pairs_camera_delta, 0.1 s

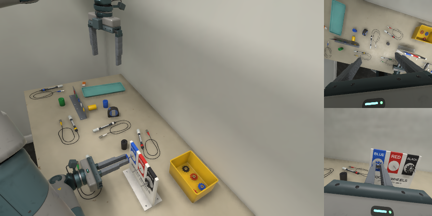R -163 223 812, 83 -25 50, 55 55 -63, 17. L -240 -221 812, -12 79 60, 83 41 -37, 128. Base. Camera 830, 12 -79 -60

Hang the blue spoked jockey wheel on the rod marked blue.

R: position x=+6 y=-2 z=+3 grip=-3 | L: position x=+0 y=+0 z=+0 | base forward=+0 left=+0 turn_left=+0.0
